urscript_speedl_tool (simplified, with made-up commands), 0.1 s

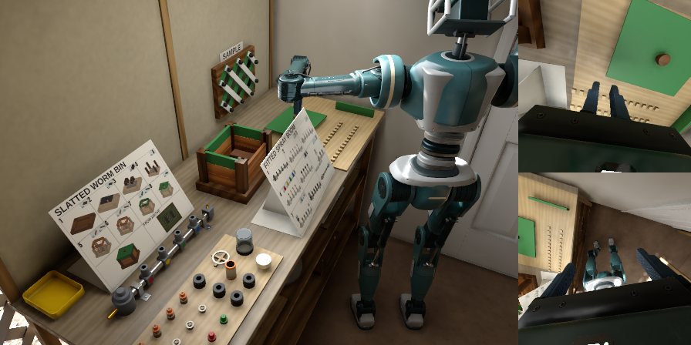R 744 503 1641, 0 100 0, 100 0 -1, 110. L 157 811 1551, 0 100 -1, 46 0 89, 20. Base. Camera 1835, -1 59 80, 100 1 0

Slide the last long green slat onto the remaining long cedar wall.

right: speedl(in_tool([0.000, 0.000, 0.000, 0.00, 0.00, 0.00]), a=5)
right: rq_move(0)
left: speedl(in_tool([-0.052, 0.206, 0.038, 0.00, 0.00, 0.00]), a=5)
left: rq_move(209)
set_base([0.000, 0.000, 0.00])
